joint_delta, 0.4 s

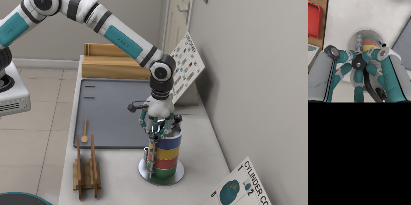R joints 43 37 82 0 60 -74, 511 -423 223, 0 0 -100, 86 52 0, 32, tips 0 -24 146, 21 -7 145, 11 20 146, -16 19 146, -23 -8 146. Torso joints 697. Base. Camera -69 -1286 997, 46 71 -53, 87 -49 9

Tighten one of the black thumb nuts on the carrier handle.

R501500502500499494492t500504500i499500501m500496500r504498500l504502500 B500500500
